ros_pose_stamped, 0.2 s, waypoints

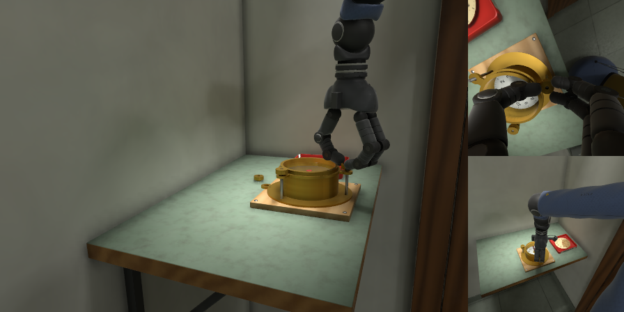R 629 -72 82, 0 0 -100, -96 -29 0, 14, tips 0 -19 158, 15 18 160, -15 17 160. Base. Camera 41 374 279, 92 -31 -23, -33 -94 -3
pose: {position: {x: 0.6292, y: -0.0717, z: 0.0822}, orientation: {x: -0.804, y: 0.595, z: -0.001, w: 0.001}}
gripper: {position: 0.0143}
thumb: {thumb_x: 0.0000, thumb_y: -0.0193, thumb_z: 0.1582}
index: {index_x: 0.0152, index_y: 0.0178, index_z: 0.1604}
middle: {middle_x: -0.0152, middle_y: 0.0172, middle_z: 0.1603}
base: {forward: 0.0000, left: 0.0000, turn_left: 0.000}

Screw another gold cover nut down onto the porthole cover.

pose: {position: {x: 0.6294, y: -0.0716, z: 0.0819}, orientation: {x: -0.654, y: 0.756, z: 0.000, w: 0.001}}
gripper: {position: 0.0000}
thumb: {thumb_x: 0.0000, thumb_y: -0.0125, thumb_z: 0.1546}
index: {index_x: 0.0152, index_y: 0.0094, index_z: 0.1563}
middle: {middle_x: -0.0152, middle_y: 0.0105, middle_z: 0.1564}
